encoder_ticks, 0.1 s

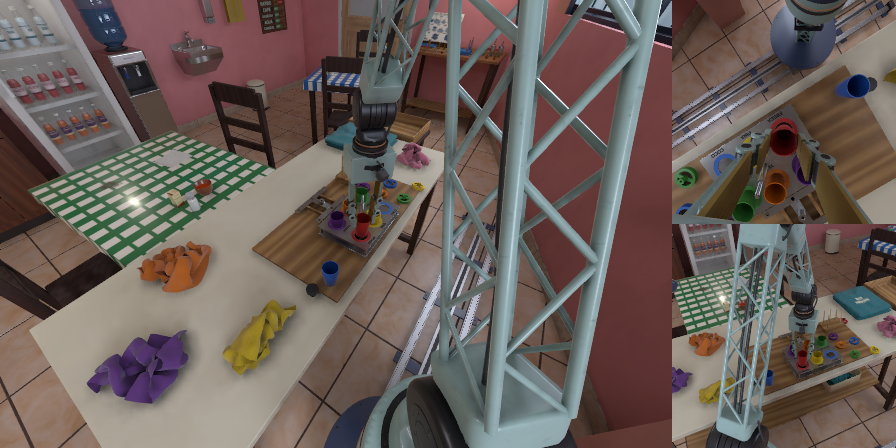R joints 13 24 128 0 28 -7, 584 -128 137, 0 0 -100, 11 99 0, 47. Torso joints 67. Base. Head -22 44. Camera 55 179 700, 66 -27 -70, -38 -93 0
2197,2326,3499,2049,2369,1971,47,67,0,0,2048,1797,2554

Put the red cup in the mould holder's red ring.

2198,2345,3508,2050,2340,1970,38,67,0,0,2048,1798,2554
